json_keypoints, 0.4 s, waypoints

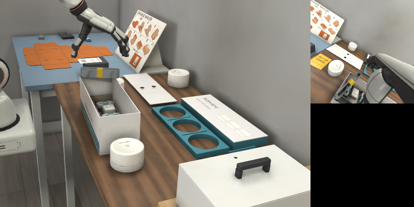R 464 146 245, 0 9 -100, 100 -1 0, 136, tips 22 -30 167, 30 163 168, 6 163 170, -18 164 164, -40 159 137. Base. Camera 119 -1203 655, 37 84 -41, 92 -38 5
{"arm": {"points": [464.0, 134.9, 364.5, 386.0, 146.8, 245.0, 542.3, 145.3, 245.0], "thumb": [21.6, -29.7, 167.0], "index": [29.8, 162.5, 168.1], "middle": [5.6, 163.2, 169.6], "ring": [-17.6, 164.1, 163.9], "little": [-39.7, 159.2, 137.3]}, "base": [0.0, 0.0, 0.000]}

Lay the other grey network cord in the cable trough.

{"arm": {"points": [466.1, 153.3, 363.4, 394.4, 186.6, 244.1, 541.8, 134.6, 243.3], "thumb": [21.5, -29.8, 166.9], "index": [29.8, 162.9, 168.5], "middle": [6.1, 163.5, 169.8], "ring": [-17.6, 164.3, 163.6], "little": [-40.1, 160.1, 136.1]}, "base": [-0.1, 0.0, 0.000]}
